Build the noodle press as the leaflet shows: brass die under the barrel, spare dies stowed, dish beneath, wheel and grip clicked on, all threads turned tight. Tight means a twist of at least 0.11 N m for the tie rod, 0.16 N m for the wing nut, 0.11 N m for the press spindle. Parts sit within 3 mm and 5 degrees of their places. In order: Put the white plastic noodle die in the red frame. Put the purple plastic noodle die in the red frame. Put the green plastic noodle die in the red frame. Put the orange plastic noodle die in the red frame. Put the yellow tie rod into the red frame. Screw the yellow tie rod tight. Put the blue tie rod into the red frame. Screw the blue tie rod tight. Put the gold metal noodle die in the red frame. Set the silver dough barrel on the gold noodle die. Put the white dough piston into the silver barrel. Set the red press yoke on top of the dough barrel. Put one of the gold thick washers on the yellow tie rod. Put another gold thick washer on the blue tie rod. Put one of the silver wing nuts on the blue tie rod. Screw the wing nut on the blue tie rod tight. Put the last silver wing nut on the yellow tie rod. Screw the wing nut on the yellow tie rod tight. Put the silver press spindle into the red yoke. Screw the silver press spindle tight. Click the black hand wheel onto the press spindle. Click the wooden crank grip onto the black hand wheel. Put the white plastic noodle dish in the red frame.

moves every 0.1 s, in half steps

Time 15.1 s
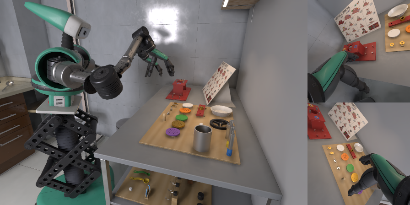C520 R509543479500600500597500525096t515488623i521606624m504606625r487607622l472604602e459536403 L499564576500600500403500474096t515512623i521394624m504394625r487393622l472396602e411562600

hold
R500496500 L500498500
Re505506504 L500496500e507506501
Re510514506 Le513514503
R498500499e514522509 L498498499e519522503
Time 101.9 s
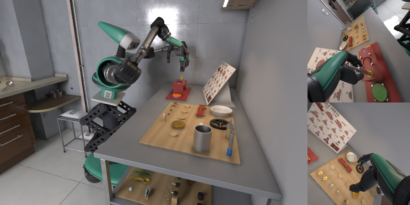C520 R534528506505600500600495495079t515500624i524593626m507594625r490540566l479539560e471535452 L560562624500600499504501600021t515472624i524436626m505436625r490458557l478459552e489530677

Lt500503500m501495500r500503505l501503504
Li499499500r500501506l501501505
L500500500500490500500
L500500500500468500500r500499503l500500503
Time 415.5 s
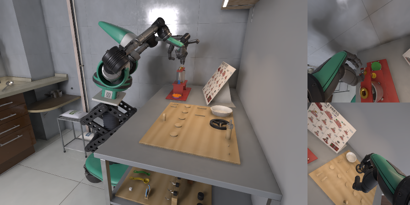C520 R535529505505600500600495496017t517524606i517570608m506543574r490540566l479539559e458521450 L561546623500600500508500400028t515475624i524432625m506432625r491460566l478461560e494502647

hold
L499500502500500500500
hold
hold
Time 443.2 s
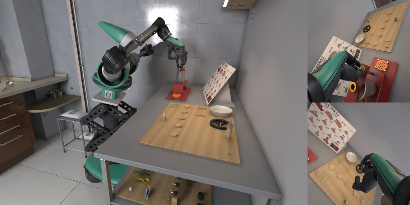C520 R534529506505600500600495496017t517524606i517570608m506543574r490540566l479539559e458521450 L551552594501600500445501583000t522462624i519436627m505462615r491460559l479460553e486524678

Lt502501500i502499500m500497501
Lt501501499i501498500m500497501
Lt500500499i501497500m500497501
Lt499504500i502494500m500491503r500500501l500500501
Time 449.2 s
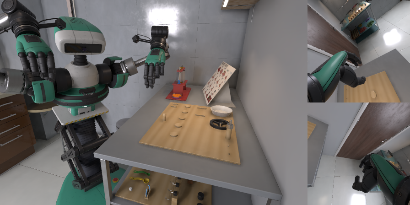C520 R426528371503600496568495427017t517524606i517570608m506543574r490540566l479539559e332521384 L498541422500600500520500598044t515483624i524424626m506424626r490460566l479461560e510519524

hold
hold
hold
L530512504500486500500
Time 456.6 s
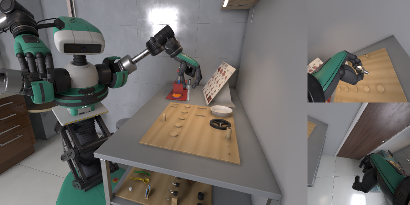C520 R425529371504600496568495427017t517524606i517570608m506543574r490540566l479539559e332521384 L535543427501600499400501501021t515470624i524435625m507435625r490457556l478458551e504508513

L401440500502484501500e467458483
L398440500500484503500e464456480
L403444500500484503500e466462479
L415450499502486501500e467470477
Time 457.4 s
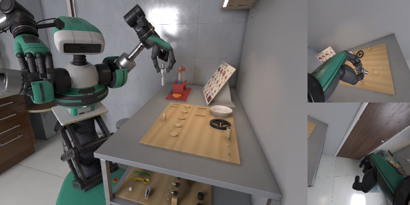C520 R425529371504600496568495427017t517524606i517570608m506543574r490540566l479539559e331521384 L510528427501600500401501486021t515470624i524435625m507435625r490457556l478458551e494497508

hold
B500501502
B500507510
B499516522
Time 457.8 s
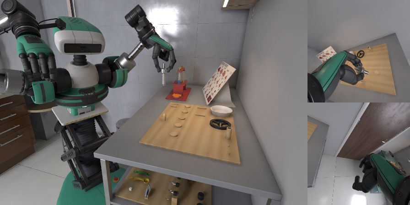C520 R428529372504600497569495428017t517524606i517570608m506543574r490540566l479539559e333521384 L512528430501600501401501485021t515470624i524435625m507435625r490457556l478458551e495497509

B498525534
B497533545
B496540555
B495546563
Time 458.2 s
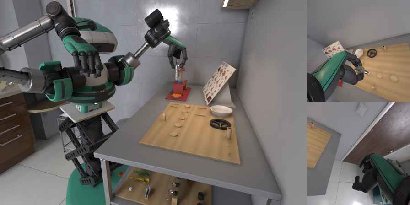C520 R455529390504600497579495439017t517524606i517570608m506543574r490540566l479539559e356521388 L530528459500600500404500471021t515470624i524435625m507435625r490457556l478458551e501497532

B495551570
B494556576
B493558581
B492560583
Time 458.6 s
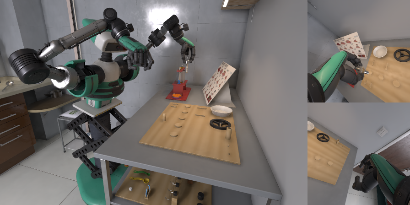C520 R492529425504600498590495457017t517524606i517570608m506543574r490540566l479539559e394521401 L550529509500600500413500451021t515470624i524435625m507435625r490457556l478458551e505497572

B493560583
B493558580
B494555576
B494552571
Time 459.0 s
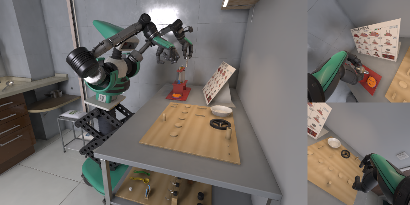C520 R520529469505600499598495479017t517524606i517570608m506543574r490540566l479539559e431521424 L557528564500600500426500433021t515470624i524435625m507435625r490457556l478458551e500497616

B495547564
B496540555
B497532545
B498524534
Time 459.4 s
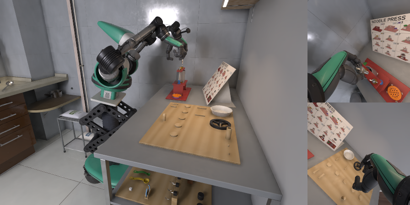C520 R533528502505600499600495494017t517524606i517570608m506543574r490540566l479539559e453521445 L555528601500600500437500422021t515470624i524435625m507435625r490457556l478458551e490497646

B499516522
B500508510
Lt502482494
hold
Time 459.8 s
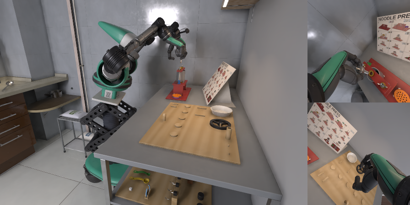C520 R534529507505600500600495496017t517524606i517570608m506543574r490540566l479539559e458521451 L554528607500600500439500421021t515470624i524435625m507435625r490457556l478458551e486497653

hold
hold
hold
L500512506
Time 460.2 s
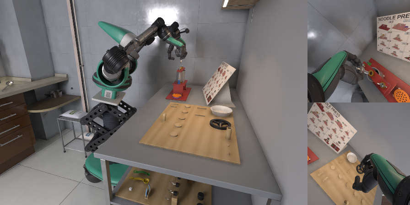C520 R534529507505600500600495496017t517524606i517570608m506543574r490540566l479539559e458521451 L554528607500600500439500421021t516470624i524435625m507435625r490457556l478458551e487497652

L503524505
L503522505
L502508504498502499500
hold
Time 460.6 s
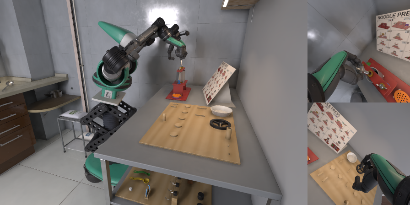C520 R534529507505600500600495496017t517524606i517570608m506543574r490540566l479539559e458521450 L555532608501600500439500421021t516470624i524435625m507435625r490457556l478458551e487499654

hold
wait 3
L499498502
hold
hold
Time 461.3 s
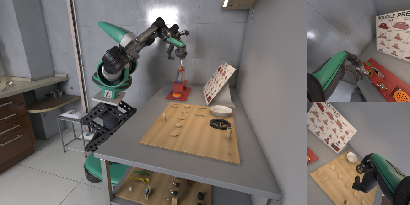C520 R534529507505600500600495496017t517524606i517570608m506543574r490540566l479539559e458521450 L555532608501600500439500421021t516470624i524435625m507435625r490457556l478458551e487499655

hold
L500504497
L501512496499500502500
L501512496
L501510498
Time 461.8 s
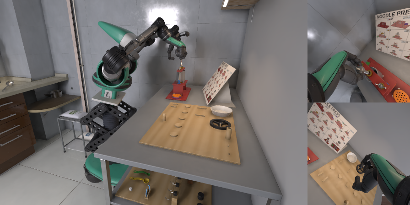C520 R534529507505600500600495496017t517524606i517570608m506543574r490540566l479539559e458521450 L555534608500600499439499421021t516470624i524435625m507435625r490457556l478458551e488499655

L500514500
L499522502
L499526502
L500526500
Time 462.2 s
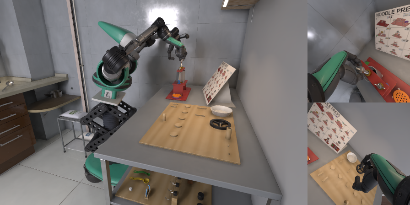C520 R534529507505600500600495496017t517524606i517570608m506543574r490540566l479539559e458521450 L555538608500600499439499421021t516470624i524435625m507435625r490457556l478458551e488501656

L500524500
L498524499e500502503
L497526500
L499524502
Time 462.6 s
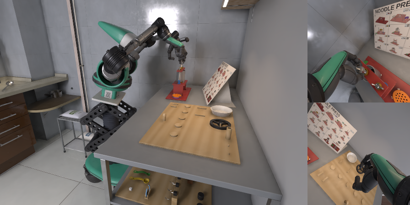C520 R534529507505600500600495496017t517524606i517570608m506543574r490540566l479539559e458521450 L555544608500600499439499421021t516470624i524435625m507435625r490457556l478458551e489502657

L500514500
L500504500
hold
hold
L499500502500524500500
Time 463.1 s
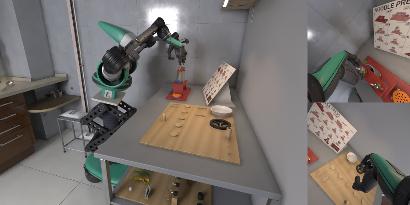C520 R534529507505600500600495496017t517524606i517570608m506543574r490540566l479539559e458521450 L555546608500600499439499421021t516470624i524435625m507435625r490457556l478458551e489502657

L499500502500552500500
L499500502500580500500e472526565
L499500502500596500500
L499500502500604500500
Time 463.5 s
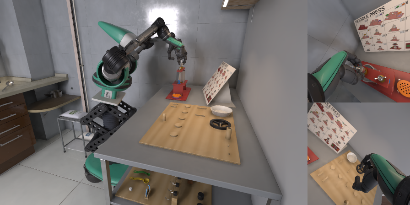C520 R534529507505600500600495496017t517524606i517570608m506543574r490540566l479539559e458521450 L555546608499600499408499461021t516470624i524435625m507435625r490457556l478458551e484508669

L499500502500606500500e470552566
L499500502500606500500
L499500502499606502500t500482494
L499500502499606502500
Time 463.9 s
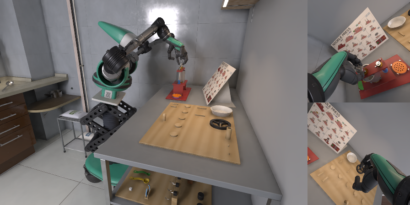C520 R534529507505600500600495496017t517524606i517570608m506543574r490540566l479539559e458521450 L555546608498600501406498534021t516470624i524435625m507435625r490457556l478458551e480518680

L499500502499606502500e511534509
L499500502500606500500
L500500500500606500500
L500500500499608502500e549514463
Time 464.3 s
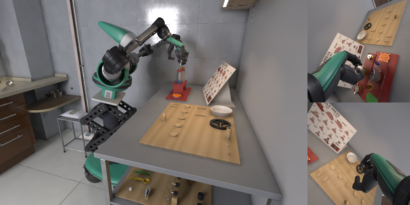C520 R534529507505600500600495496017t517524606i517570608m506543574r490540566l479539559e458521450 L555546608499600502454498589021t516470624i524435625m507435625r490457556l478458551e485524679

L500500500499604502500
L500500500499590502500
L500500500500570500500
L499498502502540501500
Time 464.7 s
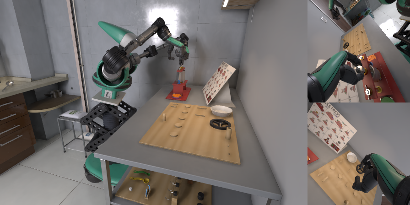C520 R534529507505600500600495496017t517524606i517570608m506543574r490540566l479539559e458521450 L556546608500600501517499599021t516470624i524435625m507435625r490457556l478458551e496526669

L497498500502516501500
hold
hold
L497500500t500486496i499506498m499507498
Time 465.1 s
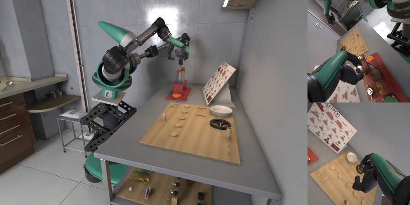C520 R534529507505600500600495496017t517524606i517570608m506543574r490540566l479539559e458521450 L556546608499600501524499597021t515470624i524435625m506434625r490457556l478458551e497526667

Lt500495499i500502500m500502500
Lt500501500i500499500m500499500
Li500499500m501499500
L500500500t501501500i500498500m500498500
Lt501502500i500497500m500498500
Lt500506500i500494500m500494500r500501501l500501501
Lt500506500m500495500r500500503
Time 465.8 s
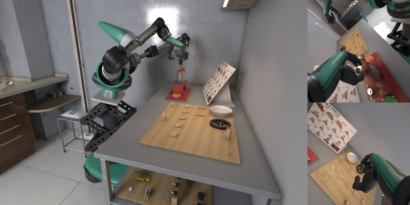C520 R534529507505600500600495496017t517524606i517570608m506543574r490540566l479539559e458521450 L556546608499600501524499597030t516475624i524430625m506430625r490457556l478458551e497526667

Lm500497500r500501504l501502505
Lt500502500r500503505l501501504
L499498502500496500500r500503504l501501506
L497498500498474499500r500502504e481494523
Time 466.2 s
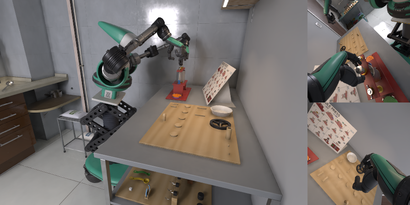C520 R534529507505600500600495496017t517524606i517570608m506543574r490540566l479539559e458521450 L556546608499600501523499597037t515479624i524427625m506427625r490460562l479460556e497526667

L498498499497448497500r500500502l500501503
L497498500498416496500r500500502
L497498500500392497500l500500501e434490560
L498496499498382499500r500499501
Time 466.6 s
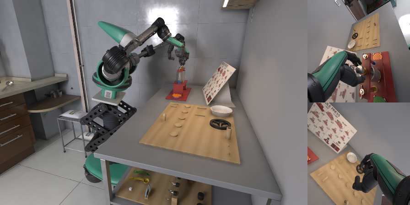C520 R534529507505600500600495496017t517524606i517570608m506543574r490540566l479539559e458521450 L555546608500600501469499595037t515479624i524427625m506427625r490461565l479461559e487525678

L498496499498380499500r500499501
L500498497498380499500e464468512
L500498497500378497500
L501498498500378497500
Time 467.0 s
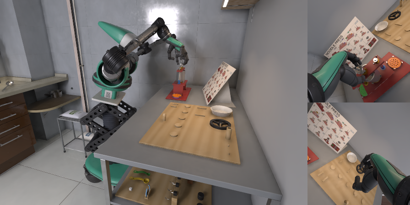C520 R534529507505600500600495496017t517524606i517570608m506543574r490540566l479539559e458521450 L555546608499600500408499539037t515479624i524427625m506427625r490460566l479461560e480519680

L501496498500378497500e514438449
L500498500501378498500
L500498500501378498500e534436413
L500498500501378498500
